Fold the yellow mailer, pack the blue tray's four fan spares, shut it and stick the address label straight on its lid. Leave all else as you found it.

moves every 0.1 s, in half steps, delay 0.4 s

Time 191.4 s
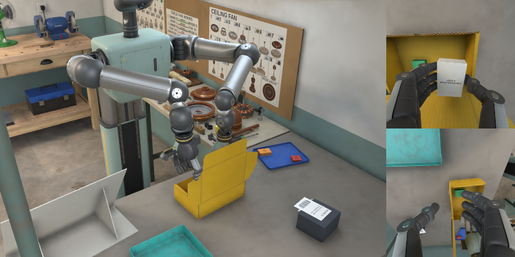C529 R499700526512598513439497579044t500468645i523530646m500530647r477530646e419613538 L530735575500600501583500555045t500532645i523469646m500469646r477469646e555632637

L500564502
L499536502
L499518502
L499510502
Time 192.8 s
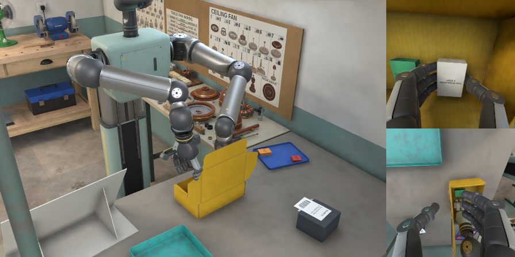C529 R499700526512598513439497579044t500468645i523530646m500530647r477530646e419612537 L531759569500600500580500560045t500532645i523469646m500469646r477469646e549648630

Lt500499500i500501500m500501500r500501500
Lt500501500i500499500m500499500r500499500
hold
Lt500501500i500499500m500499500r500499500
Li500498500m500498500r500498500
Lt500505500i500495500m500495500r500495500
Lt500507500i500493500m500493500r500493500
Lt500506500i500495500m500495500
Lm500497500r500497500
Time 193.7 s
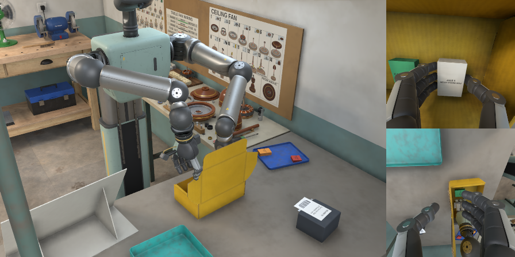C529 R499700526512598513439497579044t500468645i523530646m500530647r477530646e419612537 L532759569500600500580500560049t500534645i523468646m500468646r477468647e549648630

hold
hold
hold
hold
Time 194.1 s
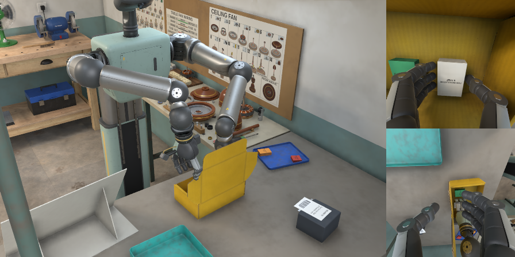C529 R499700526512598513439497579044t500468645i523530646m500530647r477530646e419612537 L532759569500600500580500560059t500539645i523462646m500462646r477462647e549648630

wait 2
L487442507t500499500i500501500m500501500r500501500
L476386512t500495500i500502500m500502500r500502500
L468370519t500499500i500501500m500501500r500501500
L470394528502502500500t500498500i500501500m500501500r500501500e509424512
L524438547502508500500e521434534
L585484567502514500500
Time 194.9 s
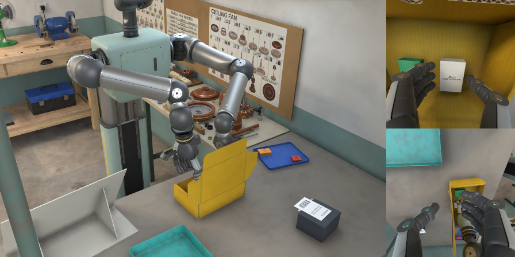C529 R499700526512598513439497579044t500468645i523530646m500530647r477530646e419612537 L529747570500600499580500560060t500540645i523462646m500462646r477462647e552641633

L615504578500516502500
L617506578500518502500
L614504576500518500500
L613504579500516498500
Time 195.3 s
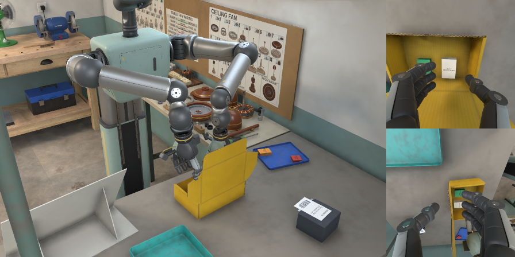C529 R499700526512598513439497579044t500468645i523530646m500530647r477530646e419613537 L534733580501600500583499555058t500538645i523463646m500463646r477463647e558629642

L608504576500516498500
L612504575502518500500
L612506575502518500500
L612506575500516498500e507496552
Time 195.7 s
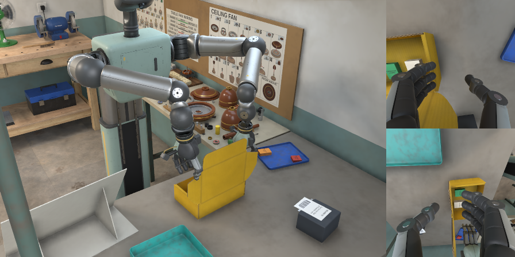C529 R499700527512598513439497579044t500468645i523530646m500530647r477530646e419612538 L560735597500600499590500544058t500538645i523463646m500463646r477463647e567629663

L612506575500516498500
L612502575500518498500
L612504577500518500500e505524528
L609504573500518500500e502530510
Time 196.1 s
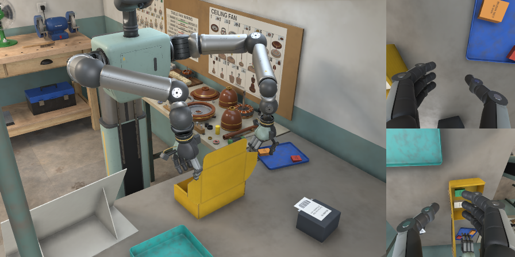C529 R499700527512598513439497579044t500468645i523530646m500530647r477530646e419613538 L585736614500600500595500532058t500538645i523463646m500463646r477463647e570629678

L610508575500518498500e499530494
L604506568500516498500
L562500542500510498500
hold
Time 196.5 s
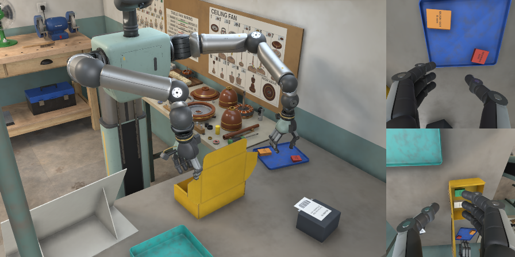C529 R499700527512598513439497579044t500468645i523530646m500530647r477530646e419612537 L610738631499600500598501519058t500538645i523463646m500463646r477463647e570633685

L496496501
hold
L496502499
L494534493
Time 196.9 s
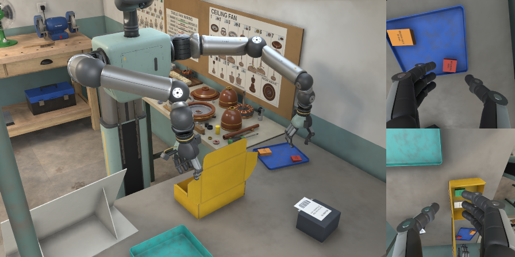C529 R500700527512598513439497579044t500468645i523530646m500530647r477530646e419612537 L625739641499600500599501511058t500538645i523463646m500463646r477463647e570636683

L492566485
L493574487
L497564495
L496548501
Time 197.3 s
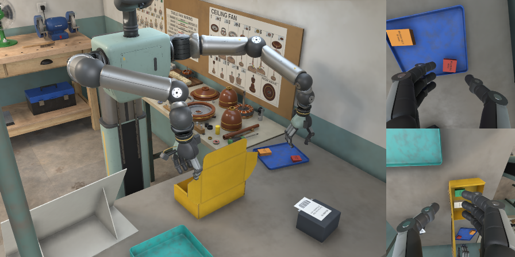C529 R499700527512598513439497579044t500468645i523530646m500530647r477530646e419612537 L625740640500600500599500511058t500538645i523463646m500463646r477463647e570636683

L496532501
L496514501
hold
hold
